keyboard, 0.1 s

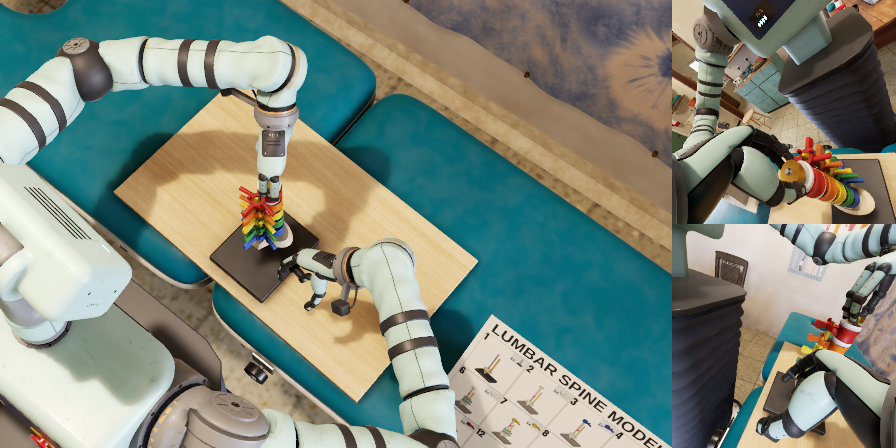R -2 1423 475, -35 89 -30, -66 -1 75, 34, tips 12 7 104, 13 71 105, 5 36 62. L -46 1325 623, -1 100 1, -4 -1 100, 26, tips 13 -19 105, 20 -58 105, 5 -58 105. Camera 2339, 4 92 38, 100 -4 0

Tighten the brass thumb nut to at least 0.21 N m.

L> q12 z2 thumb 0 2 0 index 0 -2 0 middle 0 -2 0
